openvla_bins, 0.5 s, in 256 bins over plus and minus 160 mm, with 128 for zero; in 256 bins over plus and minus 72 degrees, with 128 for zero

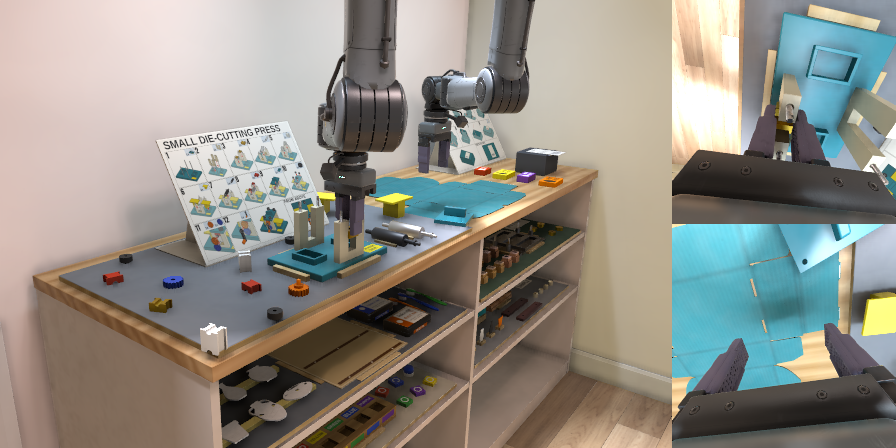R 272 -162 1699, 0 96 29, -63 22 -74, 94. L 27 6 1238, -1 96 29, -77 -19 61, 23. Base. Camera 1307, 0 -96 -30

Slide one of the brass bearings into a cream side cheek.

128 128 128 128 128 128 255 128 148 134 128 128 128 102 128 128 128
